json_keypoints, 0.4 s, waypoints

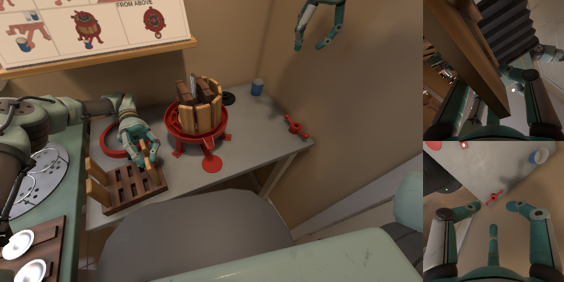R 545 -368 328, 0 1 -100, 47 -88 0, 53, tips 0 -34 146, 30 17 146, -30 17 147. L 382 117 123, -95 -30 -10, 30 -95 0, 10, tips 0 19 147, 8 -5 146, -8 -6 146. Base. Head -11 51. Camera 101 -16 523, 61 -12 -78, -19 -98 0
{"right": {"points": [545.0, -368.2, 448.4, 527.9, -335.6, 328.6, 562.3, -399.5, 328.3], "thumb": [0.0, -34.1, 146.5], "index": [29.8, 17.1, 146.5], "middle": [-29.7, 17.3, 146.7]}, "left": {"points": [495.8, 152.9, 135.4, 386.3, 103.1, 123.3, 377.4, 131.8, 123.3], "thumb": [0.0, 19.4, 147.3], "index": [7.8, -5.4, 146.4], "middle": [-8.3, -5.7, 146.2]}, "base": [0.0, 0.0, 0.000], "head": [-0.195, 0.891]}

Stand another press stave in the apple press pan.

{"right": {"points": [545.0, -368.1, 448.4, 527.9, -335.6, 328.5, 562.3, -399.5, 328.3], "thumb": [0.0, -33.9, 146.4], "index": [29.6, 16.8, 146.4], "middle": [-29.7, 17.4, 146.7]}, "left": {"points": [495.6, 152.3, 135.9, 389.5, 91.4, 123.7, 373.7, 142.3, 123.7], "thumb": [0.0, -12.0, 125.3], "index": [-27.5, 15.7, 110.1], "middle": [26.6, 15.5, 110.9]}}
